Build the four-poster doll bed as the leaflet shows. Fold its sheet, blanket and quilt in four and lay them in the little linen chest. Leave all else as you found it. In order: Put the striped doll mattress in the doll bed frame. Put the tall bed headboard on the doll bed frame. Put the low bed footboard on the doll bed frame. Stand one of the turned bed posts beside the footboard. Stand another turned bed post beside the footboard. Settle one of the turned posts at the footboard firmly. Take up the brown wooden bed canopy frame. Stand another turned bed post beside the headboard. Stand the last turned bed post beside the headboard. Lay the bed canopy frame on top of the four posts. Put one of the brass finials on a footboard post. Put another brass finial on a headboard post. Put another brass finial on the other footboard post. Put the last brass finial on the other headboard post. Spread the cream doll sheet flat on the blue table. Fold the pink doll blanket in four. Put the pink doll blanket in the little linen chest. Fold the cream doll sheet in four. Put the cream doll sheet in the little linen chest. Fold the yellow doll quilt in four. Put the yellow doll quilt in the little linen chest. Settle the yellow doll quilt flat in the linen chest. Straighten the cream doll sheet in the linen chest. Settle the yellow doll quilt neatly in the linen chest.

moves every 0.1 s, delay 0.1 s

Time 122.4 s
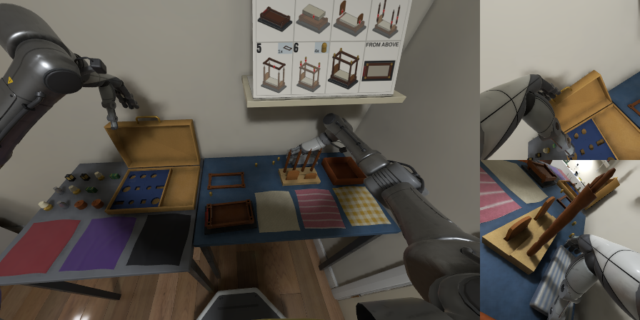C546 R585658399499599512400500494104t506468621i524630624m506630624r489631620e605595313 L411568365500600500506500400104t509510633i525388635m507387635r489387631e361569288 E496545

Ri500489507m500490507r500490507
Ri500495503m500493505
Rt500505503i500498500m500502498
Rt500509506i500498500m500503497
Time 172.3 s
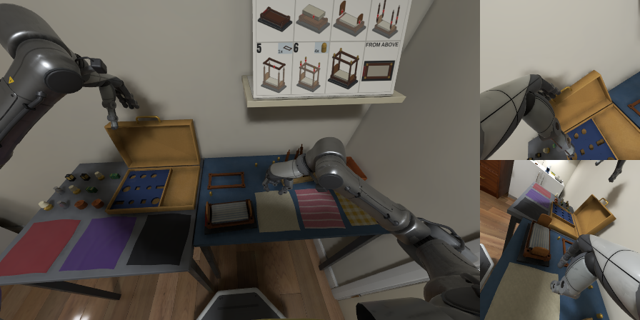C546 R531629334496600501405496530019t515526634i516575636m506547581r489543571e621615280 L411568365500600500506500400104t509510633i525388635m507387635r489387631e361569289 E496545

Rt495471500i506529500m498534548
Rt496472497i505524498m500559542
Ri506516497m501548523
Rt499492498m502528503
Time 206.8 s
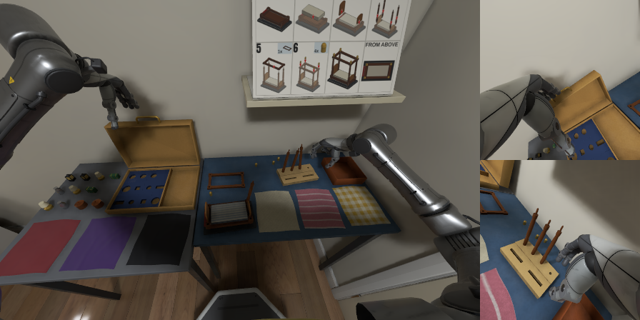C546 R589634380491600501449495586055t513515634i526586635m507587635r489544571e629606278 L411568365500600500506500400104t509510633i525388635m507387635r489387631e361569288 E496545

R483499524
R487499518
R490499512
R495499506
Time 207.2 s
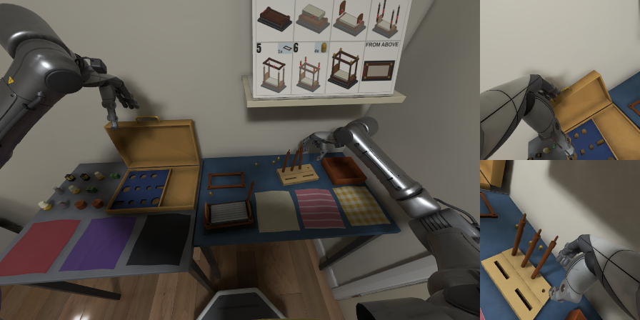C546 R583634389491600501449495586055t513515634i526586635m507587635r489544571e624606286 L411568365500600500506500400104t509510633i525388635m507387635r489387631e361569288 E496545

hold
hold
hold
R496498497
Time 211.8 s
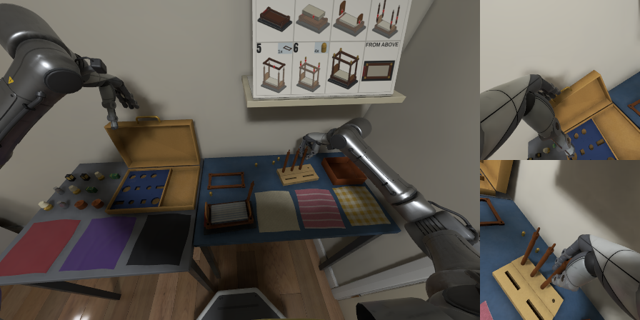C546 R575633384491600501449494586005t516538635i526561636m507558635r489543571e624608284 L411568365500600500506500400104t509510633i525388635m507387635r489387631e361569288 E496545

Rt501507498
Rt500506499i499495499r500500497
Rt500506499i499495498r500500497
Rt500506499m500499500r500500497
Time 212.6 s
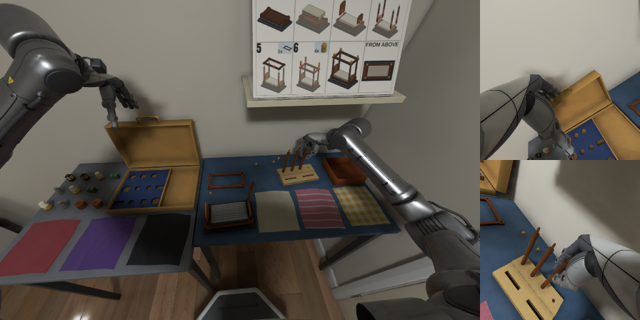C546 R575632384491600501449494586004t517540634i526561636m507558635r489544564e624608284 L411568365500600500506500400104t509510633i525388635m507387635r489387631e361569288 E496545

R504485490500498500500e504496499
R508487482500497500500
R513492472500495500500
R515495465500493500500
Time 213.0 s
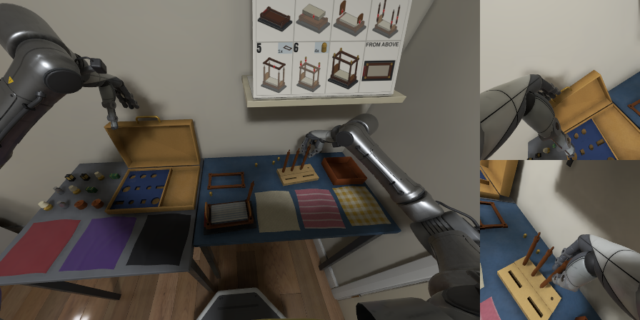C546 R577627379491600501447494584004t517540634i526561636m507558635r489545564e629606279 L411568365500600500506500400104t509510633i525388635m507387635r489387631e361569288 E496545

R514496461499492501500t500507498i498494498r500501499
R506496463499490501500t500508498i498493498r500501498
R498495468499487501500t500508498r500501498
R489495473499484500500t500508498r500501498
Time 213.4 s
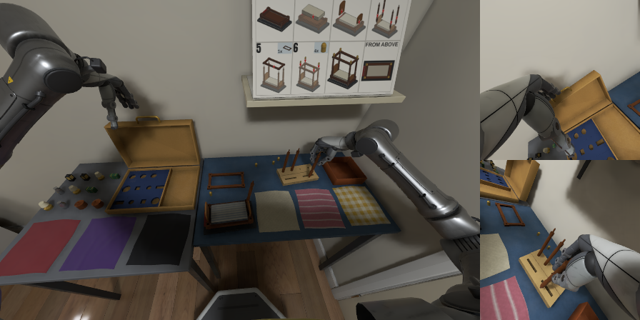C546 R581626365490600500436494577003t517540634i526561636m507558635r489546562e635603269 L411568365500600500506500400104t509510633i525388635m507387635r489387631e361569289 E496545

R483494477499482500500t500508497
R478495479499482500500t500508497
R475494481499482501500
R474494481500482501500
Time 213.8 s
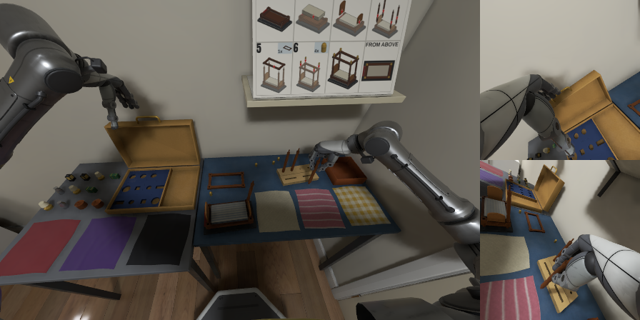C546 R574624356491600497420494559003t517540634i526561636m507558635r489546561e637601269 L411568365500600500506500400104t509510633i525388635m507387635r489387631e361569289 E496545

R474493481500482500500t500508498r500500499
R474494480500482500500t500508498
R474493481499482501500t500508498e492502515
R474494480499482501500t500508497e490503516
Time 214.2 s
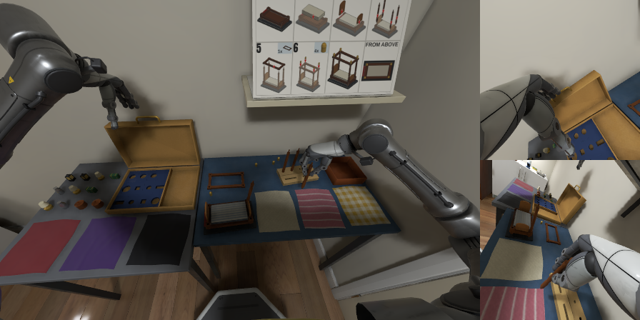C546 R564622348492600495407494537003t517540634i526561636m507558635r489546560e635601274 L411568365500600500506500400104t509510633i525388635m507387635r489387631e361569289 E496545

R475494481499482500500t500508497
R475494481500482500500t500508497
R474494481500482501500t500508497
R474495479500483501500t500507498m500500501
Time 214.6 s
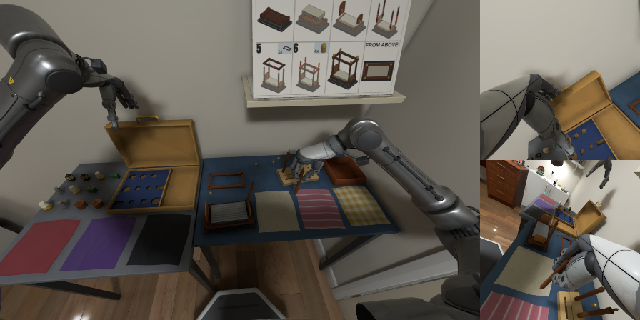C546 R553619341493600493401494513003t517540634i526561636m507558635r489546560e631601280 L411568365500600500506500400104t509510633i525388635m507387635r489387631e361569288 E496545

R473495479499484500500t500508498
R472495477499486500500t500507498
R469495476500489500500t500506498i499494498m500500499r500500501
R468496474500490501500t500506498r500500502
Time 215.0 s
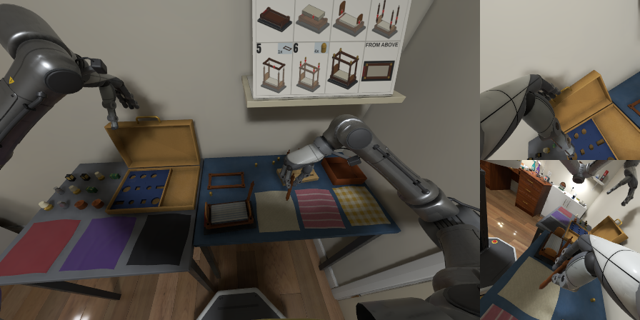C546 R542618332495599491401494491004t517540634i526561636m507558636r489546560e627602287 L411568365500600500506500400104t509510633i525388635m507387635r489387631e361569288 E496545

R467497473500491501500t500507498i499493498
R468498474499491500500t500508498e479511517
R466498476499491500500t500507498
R465498480500492501500t500508498i498493497m500499500r500500499
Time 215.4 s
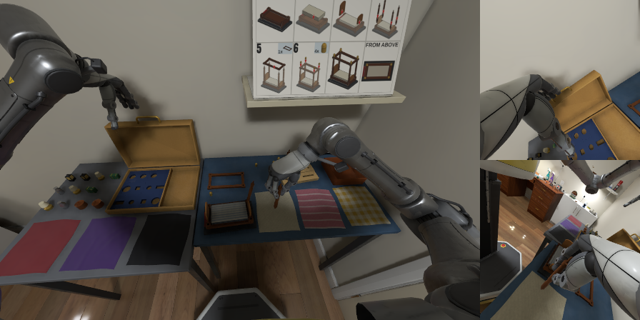C546 R528617322496599490403494478003t517540634i526561636m507558635r489546562e619605294 L411568365500600500506500400104t509510633i525388635m507387635r489387631e361569289 E496545

R463499485500494501500t500508498
R465501490500496501500t500508498
R470504494t500509497
R480507498500499500500t500509497r500500499
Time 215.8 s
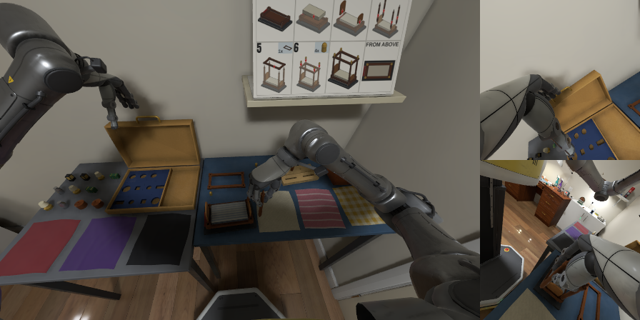C546 R514617317497599490405494470003t517540634i526561636m507558635r489546561e608608301 L411568365500600500506500400104t509510633i525388635m507387635r489387631e361569289 E496545

R490509501t500508497
R498509502t500508498
Rt500508498
Rt500508498
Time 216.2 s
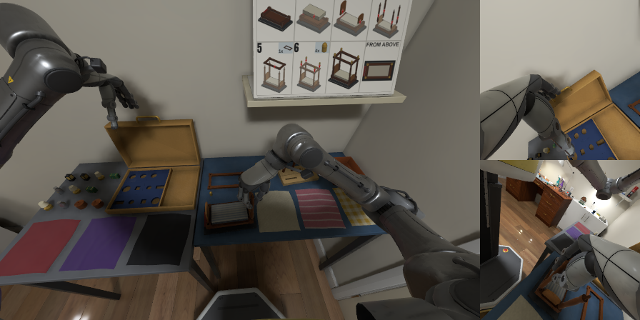C546 R510621317497599490405494470003t517540634i526561636m507558635r489546560e606610302 L411568365500600500506500400104t509510633i525388635m507387635r489387631e361569288 E496545

Rt500508497
Rt500508497
R500499500t500508497
R500500502t500508498
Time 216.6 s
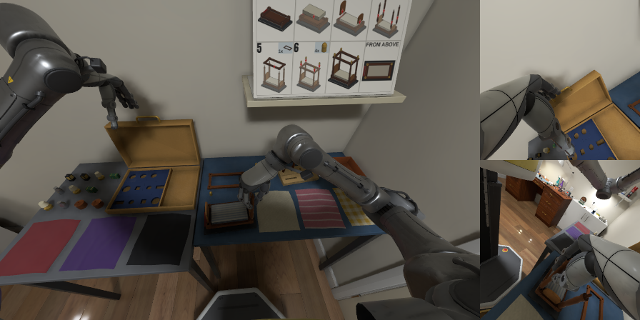C546 R510621317497599490405494470003t517540634i526561636m507558635r489546560e606610302 L411568365500600500506500400104t509510633i525388635m507387635r489387631e361569288 E496545

R500501502t500508498
R500502501t500508498
R500502499t500509498
R500503499t500509497
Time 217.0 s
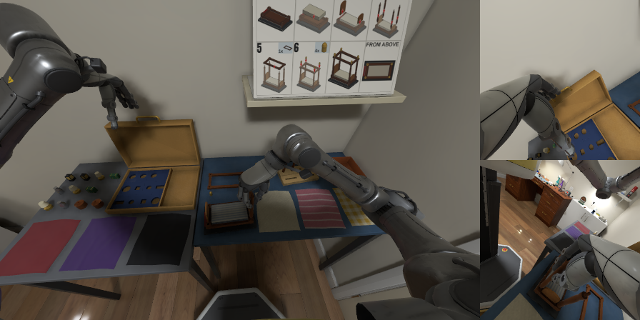C546 R510622319497599490405494470003t517540634i526561636m507558635r489546560e606610302 L411568365500600500506500400104t509510633i525388635m507387635r489387631e361569288 E496545

R501503499t500508497
R501503499t500508497
R501503499t500508498
R500503499t500508498
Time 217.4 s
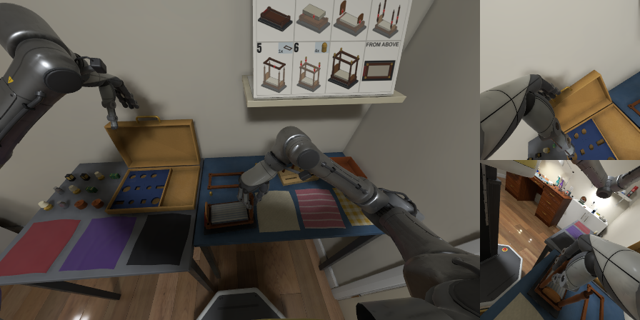C546 R510623318497599490405494470003t517540634i526561636m507558635r489546560e606611301 L411568365500600500506500400104t509510633i525388635m507387635r489387631e361569288 E496545

R500503499t500508498
R501503499t500509497
R501503499t500509497
R501503499t499508497
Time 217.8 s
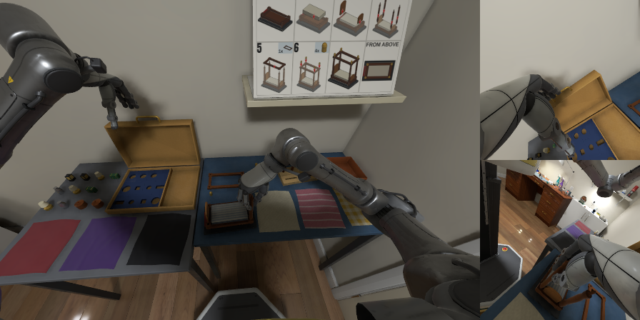C546 R510625318497599490405494470003t517540634i526561636m507558635r489546560e606612300 L411568365500600500506500400104t509510633i525388635m507387635r489387631e361569288 E496545

R500503499t499508497
R500503499t499508498
R501502499t499508498
R501502499t499509498e498504497
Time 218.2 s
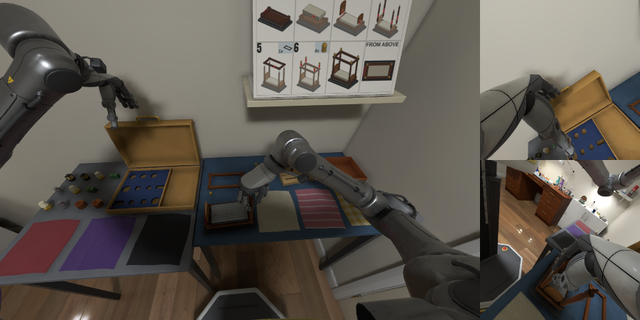C546 R509626318497599490405494470003t517540634i526561636m507558635r489546560e606612300 L411568365500600500506500400104t509510633i525388635m507387635r489387631e361569288 E496545

R501502499t499509497
R500502499t499509497
Rt499508497i498492497
Rt499508497
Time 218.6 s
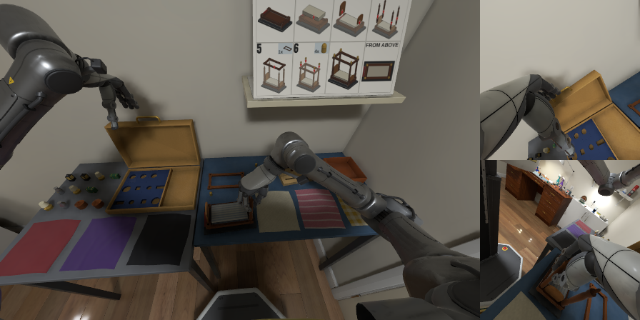C546 R509627319497599490405494470003t517540634i526561636m507558635r489546560e605614299 L411568365500600500506500400104t509510633i525388635m507387635r489387631e361569288 E496545

R501499499t499508498
Rt499508498
Rt499509497
Rt499509497
Rt499509497
Rt499509497
R501500500t500505499i499495499
Rt500501500i500499500
Rt500499500i500501500m500501500
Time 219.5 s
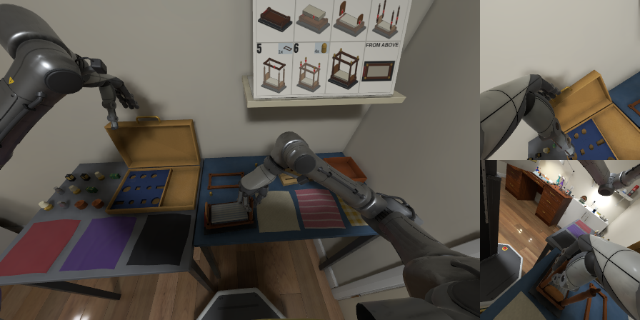C546 R509627319497599490405494470004t517539635i526561636m507558635r489546560e605614299 L411568365500600500506500400104t509510633i525388635m507387635r489387631e361569288 E496545

hold
Rt500499500m500502500
Rt500499500i500501500m500502500
Rt499496499i500504499m500505500
Rt499493499i500508499m500510500r500498504
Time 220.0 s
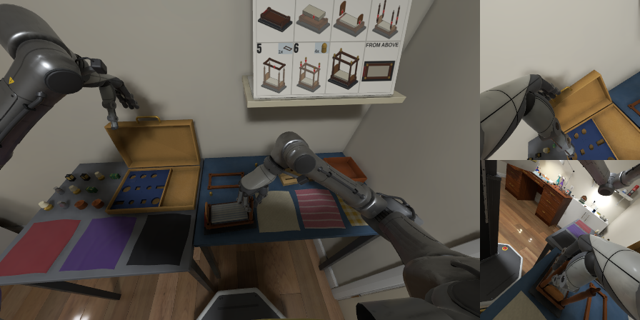C546 R510627319497599490405494470009t516537634i526564636m507561635r489546560e605614299 L411568365500600500506500400104t509510633i525388635m507387635r489387631e361569288 E496545

Rt499494500i500506500r500499506
Rt500497500r500499507
Rr500499506
Rr500499505
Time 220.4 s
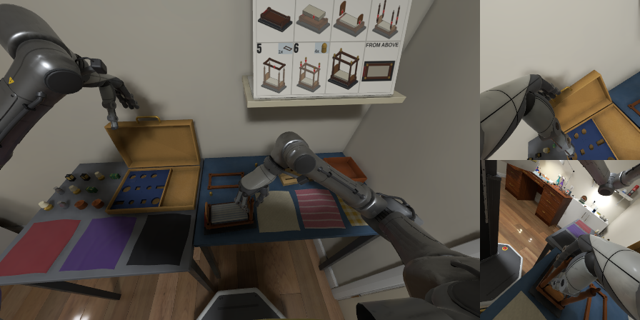C546 R510627319497599490405494470022t515532634i526570636m507570635r489544568e605614299 L411568365500600500506500400104t509510633i525388635m507387635r489387631e361569288 E496545

Rr500499503
hold
hold
hold
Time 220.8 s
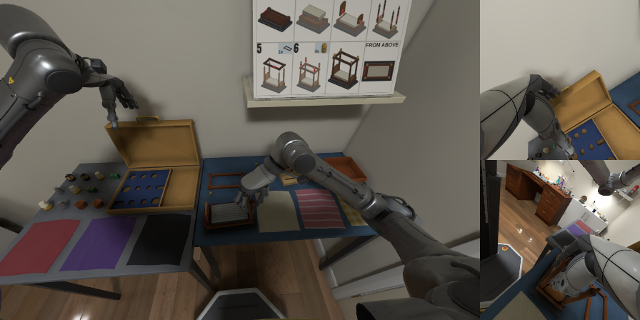C546 R510627319497599490405494470022t515532634i526570636m507570635r489543571e605614299 L411568365500600500506500400104t509510633i525388635m507387635r489387631e361569288 E496545

hold
hold
hold
hold
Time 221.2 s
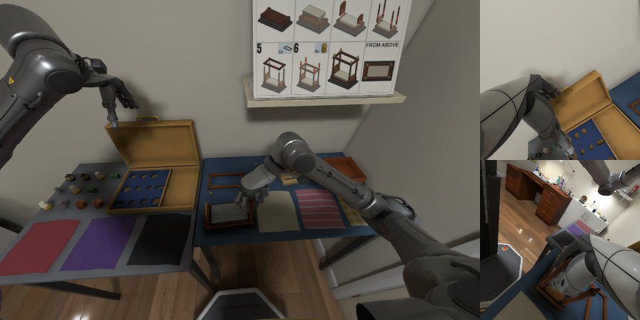C546 R510627319497599490405494470022t515532634i526570636m507570635r489543571e605614299 L411568365500600500506500400104t509510633i525388635m507387635r489387631e361569288 E496545

hold
hold
hold
R500494499501502500500t500498500i499502500m500502500
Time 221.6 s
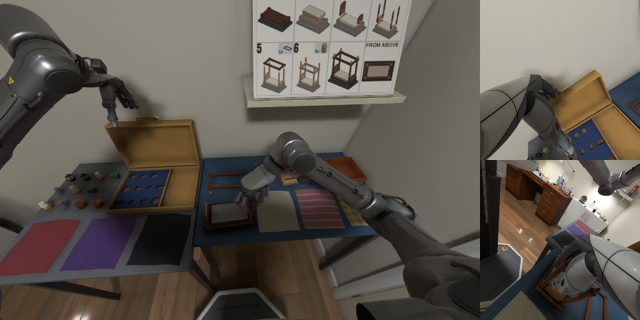C546 R510627319497599490405494470022t515532634i526570636m507570635r489543571e605614299 L411568365500600500506500400104t509510633i525388635m507387635r489387631e361569288 E496545

R500489498502505500500m500503500
R501486498502507500500t499494500i500506500m500506500
R501486498502507500500t500498500i500502500m500502500
R501485499503508500500t499496500i500504500m500504500
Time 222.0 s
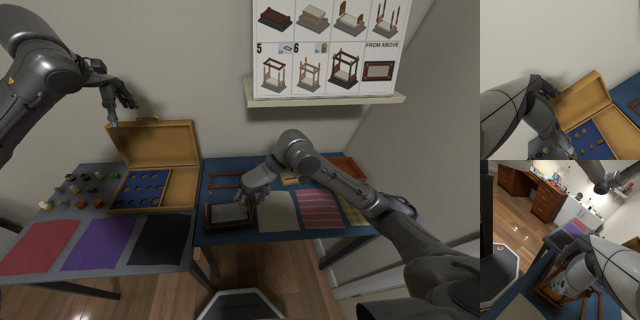C546 R509622319496600493403495478031t515527634i526574636m507574635r489543571e606612299 L411568365500600500506500400104t509510633i525388635m507387635r489387631e361569288 E496545

R500486499503507500500i500502500m500502500
R500489503502506500500t499495500i500505500m500505500
R501493508t500498500i500502500m500501500
R501496512t499496500i500504500m500504500
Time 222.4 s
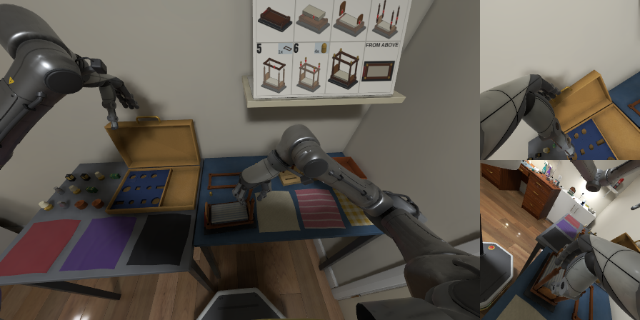C546 R509618320496600496401496486039t514523634i526578636m507578635r489543571e607611301 L411568365500600500506500400104t509510633i525388635m507387635r489387631e361569288 E496545

R500498513t500498500i500502500m500502500
R500499513t499496500i500504500m500504500
R500499513t500498500i500501500m500501500
R500499513501501500500t500498500i500502500m500502500
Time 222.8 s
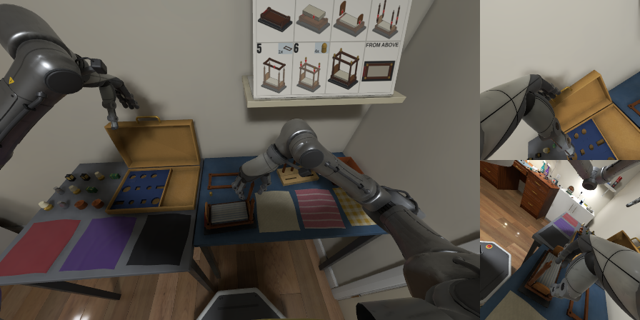C546 R509618326496600496401496485045t514520634i526582636m507582635r489543571e606609303 L411568365500600500506500400104t509510633i525388635m507387635r489387631e361569288 E496545

R500499513t500498500
R500499513
R500499513i500501500m500501500
R500499512
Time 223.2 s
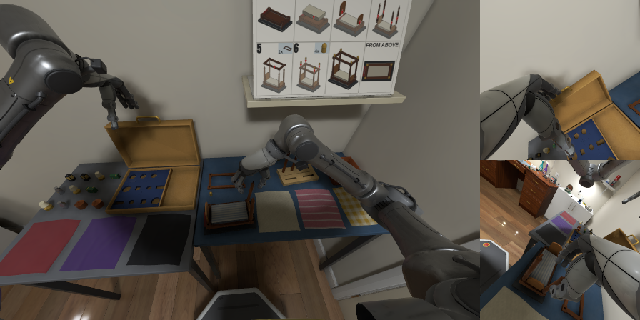C546 R509618332496600496401496486048t513518634i526583636m507583635r489543571e605608305 L411568365500600500506500400104t509510633i525388635m507387635r489387631e361569288 E496545

R500499510
hold
R501499501
hold
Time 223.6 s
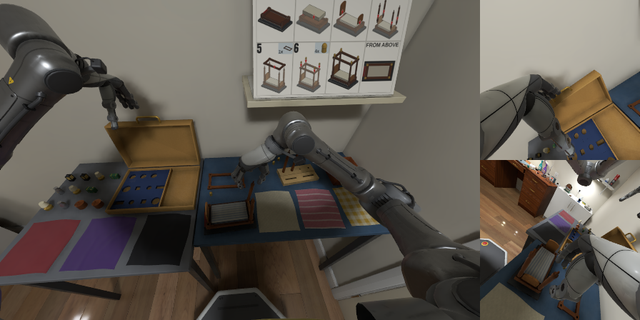C546 R509618335496600496401496486049t513518634i526583636m507583635r489543571e604607306 L411568365500600500506500400104t509510633i525388635m507387635r489387631e361569288 E496545

hold
Rt500502500i500498500m500498500
R500499499t500503500m500499500
Rt500506500i500497500m500497500r500501497
Rt500500501i500499500m499500500r500500501
Rt500504500i500497500m500497500r500500499
R500499499t500500501i500498500m500499500r500500502
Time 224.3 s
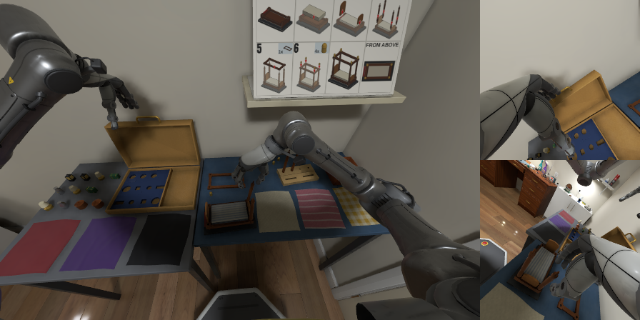C546 R509617335496600496401496486043t514522634i526581636m506581635r489544570e604607306 L411568365500600500506500400104t509510633i525388635m507387635r489387631e361569288 E496545

Rt500502500r500500501
R499500500t500506499i500497500m500497500r500500499
Rt500503500r500499500
Rt500502500m500499500r500500501
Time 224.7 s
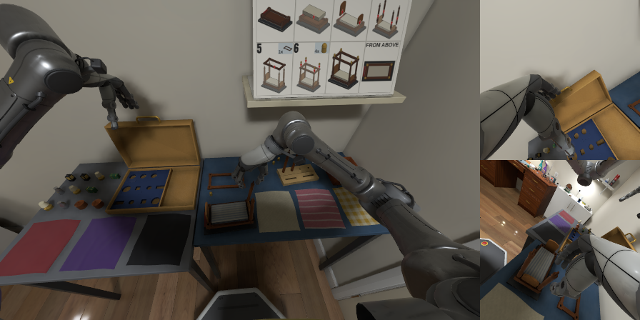C546 R508618335496600496401496486035t515526634i526577636m507578635r489544570e604607306 L411568365500600500506500400104t509510633i525388635m507387635r489387631e361569288 E496545

Rt500499500m500498500r500500501
Rt500502500i500497500m500497500
R500499499i500498500m500499500
Rt500506499i500497499m500499499r500500497
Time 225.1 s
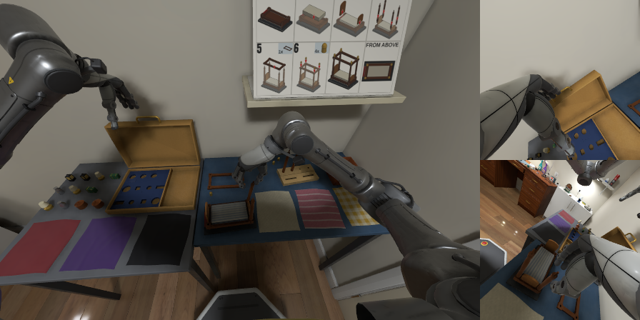C546 R508618335496600496401496486031t515528634i526574636m507575635r489543571e603607306 L411568365500600500506500400104t509510633i525388635m507387635r489387631e361569288 E496545

Rt500501500i500499500m500501500r499500500
Rt500501500i500498500m500499500r500500501
Ri500498500m500496500
R500499499t500501500i500498500m500496500
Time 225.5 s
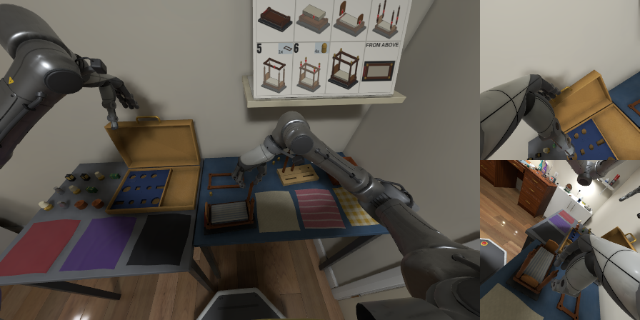C546 R508618335496600496401496486027t515530634i526572635m507574635r489543571e603607306 L411568365500600500506500400104t509510633i525388635m507387635r489387631e361569288 E496545

Rt500502500m500501500
Rt500505499i500498500m500501500r500500498
Rt500502500i500498500m500497500r499500500
R500500500i500498500r500500501
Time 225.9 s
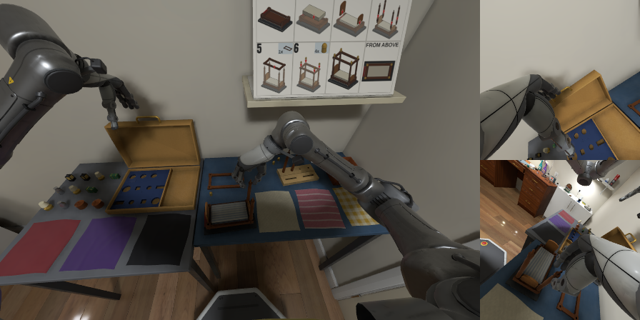C546 R508618335496600496401496486022t516533634i526570635m507573635r489543570e603607306 L411568365500600500506500400104t509510633i525388635m507387635r489387631e361569288 E496545

Rm500496500r500500501
Rt500503500i500498500m500501500r500500499
Rt500501500i500499500m500500501r500500499
Rt500501500m500499500
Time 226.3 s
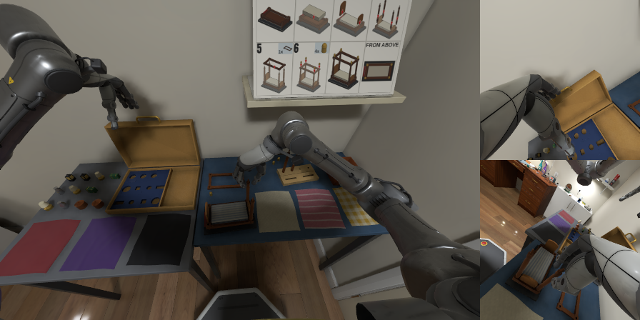C546 R508618335496600496401496486019t516534634i525568635m507570635r489543571e603607307 L411568365500600500506500400104t509510633i525388635m507387635r489387631e361569288 E496545

Rt500504499i500498499m500496499r500500498
R500499499t500501500i500498500m500498500r500500501
Ri500500501m500500501r500500501e496502501
Rt500503499i500499500m500499500r500500499
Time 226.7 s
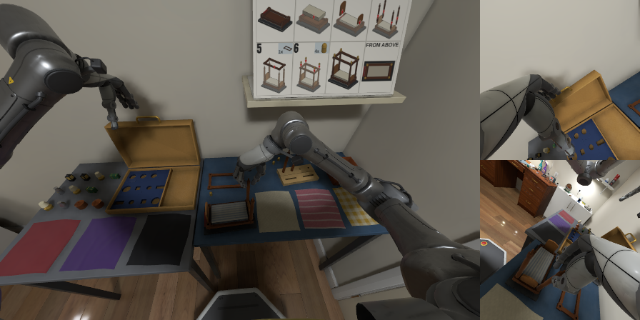C546 R508618335496600496401496486015t516535634i526566635m507568635r489543571e603607307 L411568365500600500506500400104t509510633i525388635m507387635r489387631e361569288 E496545

Rt500499500i500499500m500499500r500500501
Rt500503499i500497499m500498499r500500499
Rt500498501i500499500m500499500r500500501
Rt500499501i500501500
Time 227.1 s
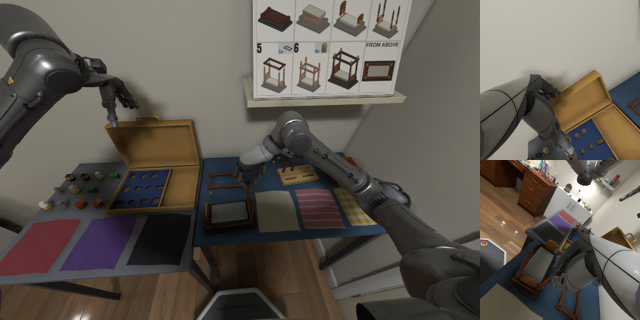C546 R508618335496600496401496486012t516537633i526564635m507566635r489543570e602607307 L411568365500600500506500400104t509510633i525388635m507387635r489387631e361569288 E496545

Rt500502500i500499500m500499500r500501500
Rt500501500i500499500m500499500r500500501
Ri500501500
Rt500504499i500499500m500498500r500500499
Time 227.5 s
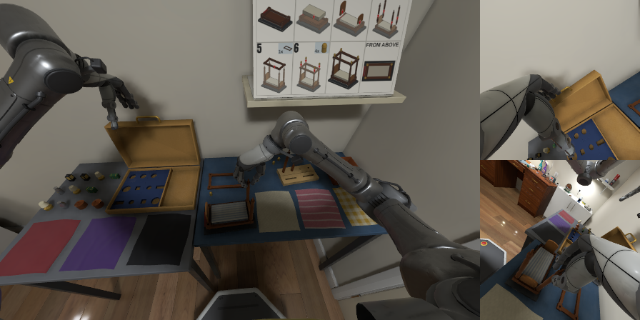C546 R508618335496600496401496486011t516537634i526564635m507565635r489543572e602607307 L411568365500600500506500400104t509510633i525388635m507387635r489387631e361569288 E496545

Rt500500501i500499500m500499500r501500500
Rt500501500i500499500r501500500
Rt500504499i500498499m500498499r500500498
Rt500506498m500497499r499500497
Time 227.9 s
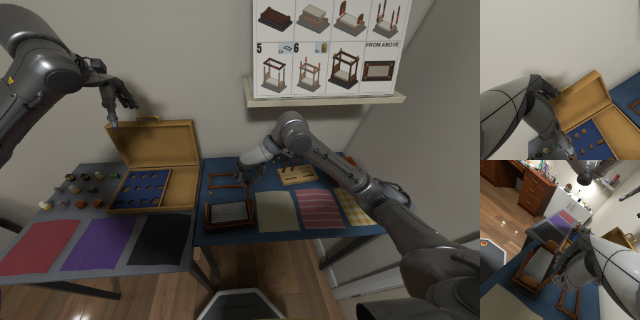C546 R508618335496600496401496486008t517539634i526563635m507564635r490544571e602607307 L411568365500600500506500400104t509510633i525388635m507387635r489387631e361569288 E496545

Rt500504499r499500497
R500499500t500503499r500500497
Rt500503499r500500497
Rt500503499r500501497
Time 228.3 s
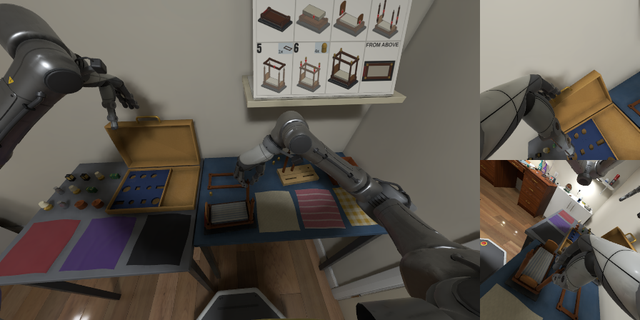C546 R507618336496600496401496486006t517541633i526562634m507564635r489544566e602607307 L411568365500600500506500400104t509510633i525388635m507387635r489387631e361569288 E496545

Rt500503499
Rt500502499r500501498
Rt500502499
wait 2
Rt500501500m500499500
Rt500501500m500501500
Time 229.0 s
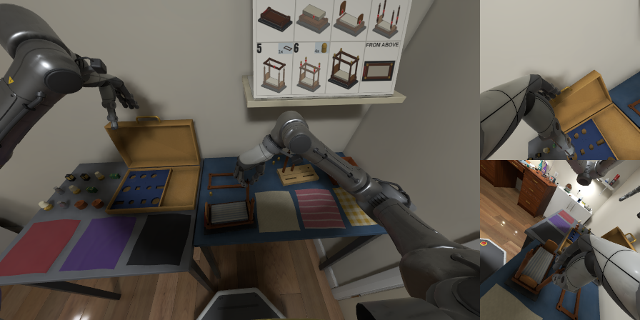C546 R507618336496600496401496486006t517540633i526562634m507563635r489545563e602607307 L411568365500600500506500400104t509510633i525388635m507387635r489387631e361569288 E496545

Rt500499500i500501500
Rm500501500
Rt500499500i500502500m500501500
Rt500498500i500502500m500502500
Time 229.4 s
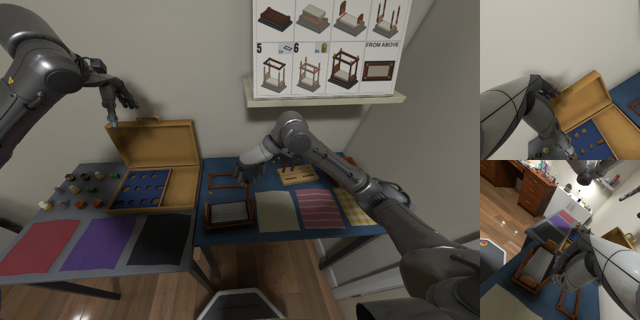C546 R507618336496600496401496486009t517539633i526563634m507565635r489545563e602607307 L411568365500600500506500400104t509510633i525388635m507387635r489387631e361569288 E496545

Rt499495500i500505500m500505500r500500501
Rt499492500i500507501m500507500r500499504
Rt499493501i500506501r500499506
Rt499495501i500504501r500499505
